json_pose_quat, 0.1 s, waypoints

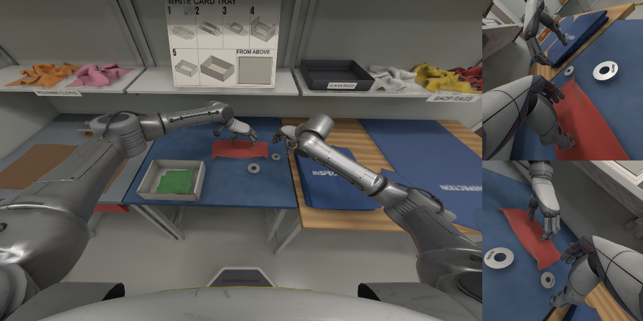R 652 -184 98, 6 3 -100, 90 42 7, 75, tips 11 6 134, 25 96 135, 7 97 135, -11 96 132. L 726 -10 51, 14 -4 -99, 0 100 -4, 80, tips 11 -3 134, 25 -99 135, 6 -99 135, -11 -99 131. Base. Head 0 50. Camera 134 -1 629, 64 0 -77, 0 -100 0
{"right": {"position": [0.652, -0.184, 0.098], "rotation": [0.019, 0.537, 0.843, 0.028], "gripper": 0.075, "thumb": [0.011, 0.006, 0.134], "index": [0.025, 0.096, 0.135], "middle": [0.007, 0.097, 0.135], "ring": [-0.011, 0.096, 0.132]}, "left": {"position": [0.726, -0.010, 0.051], "rotation": [0.069, -0.003, 0.997, -0.022], "gripper": 0.080, "thumb": [0.011, -0.003, 0.134], "index": [0.025, -0.099, 0.135], "middle": [0.006, -0.099, 0.135], "ring": [-0.011, -0.099, 0.131]}, "base": [0.000, 0.000, 0.000], "head": [0.001, 0.873]}

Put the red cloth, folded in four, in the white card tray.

{"right": {"rotation": [0.019, 0.539, 0.842, 0.027], "thumb": [0.012, 0.006, 0.134], "index": [0.025, 0.097, 0.135]}, "left": {"position": [0.726, -0.008, 0.040], "rotation": [0.072, -0.008, 0.997, -0.022], "gripper": 0.079, "middle": [0.006, -0.098, 0.135]}, "base": [0.000, -0.001, 0.000], "head": [0.018, 0.870]}
